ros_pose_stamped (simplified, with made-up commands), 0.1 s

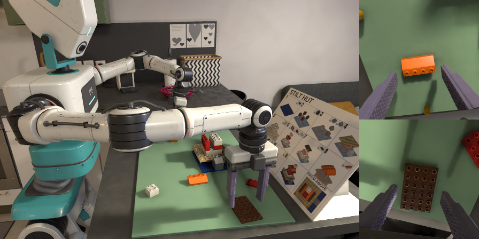R 601 -331 947, -1 0 -100, 99 13 -1, 79. L 445 161 956, -21 0 -98, 1 -100 0, 79. Base. Camera 353 -867 1415, 11 92 -37, 99 -13 -2
right_pose: {position: {x: 0.6015, y: -0.3307, z: 0.9472}, orientation: {x: -0.659, y: -0.752, z: 0.001, w: 0.004}}
right_gripper: {position: 0.0793}
left_pose: {position: {x: 0.4452, y: 0.1612, z: 0.9555}, orientation: {x: -0.994, y: -0.005, z: 0.105, w: 0.001}}
left_gripper: {position: 0.0793}
base: {forward: 0.0000, left: 0.0000, turn_left: 0.000}

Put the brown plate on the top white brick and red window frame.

right_pose: {position: {x: 0.6006, y: -0.3302, z: 0.9402}, orientation: {x: -0.660, y: -0.751, z: 0.001, w: 0.004}}
left_pose: {position: {x: 0.4451, y: 0.1611, z: 0.9554}, orientation: {x: -0.994, y: -0.005, z: 0.105, w: 0.001}}
base: {forward: 0.0001, left: 0.0000, turn_left: 0.000}
